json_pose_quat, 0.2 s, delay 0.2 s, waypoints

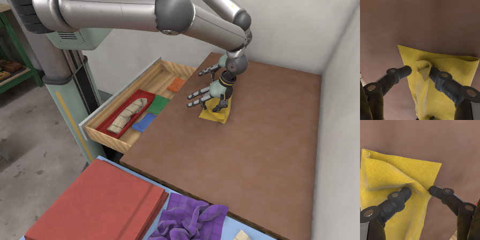R 545 -93 830, -31 7 -95, -95 -8 30, 25, tips 0 -22 145, 23 97 134, 0 21 146, -23 98 133. L 580 94 829, -34 -13 -93, 90 -32 -28, 24, tips 0 21 145, 23 -98 134, 0 -20 146, -23 -98 133. Base. Camera 509 -786 1429, -10 71 -70, 99 12 -2
{"right": {"position": [0.545, -0.093, 0.830], "rotation": [0.082, 0.723, -0.672, -0.137], "gripper": 0.025, "thumb": [0.000, -0.022, 0.145], "index": [0.023, 0.097, 0.134], "middle": [0.000, 0.021, 0.146], "ring": [-0.023, 0.098, 0.133]}, "left": {"position": [0.580, 0.094, 0.829], "rotation": [0.048, -0.794, -0.580, 0.177], "gripper": 0.024, "thumb": [0.000, 0.021, 0.145], "index": [0.023, -0.098, 0.134], "middle": [0.000, -0.020, 0.146], "ring": [-0.023, -0.098, 0.133]}, "base": [0.000, 0.000, 0.000]}

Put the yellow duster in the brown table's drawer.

{"right": {"position": [0.543, -0.096, 0.830], "rotation": [0.080, 0.723, -0.672, -0.136], "gripper": 0.031, "thumb": [0.000, -0.025, 0.145], "index": [0.023, 0.102, 0.129], "middle": [0.000, 0.024, 0.146], "ring": [-0.023, 0.102, 0.129]}, "left": {"gripper": 0.031, "thumb": [0.000, 0.026, 0.145], "index": [0.023, -0.102, 0.130], "middle": [0.000, -0.023, 0.146], "ring": [-0.023, -0.102, 0.129]}}
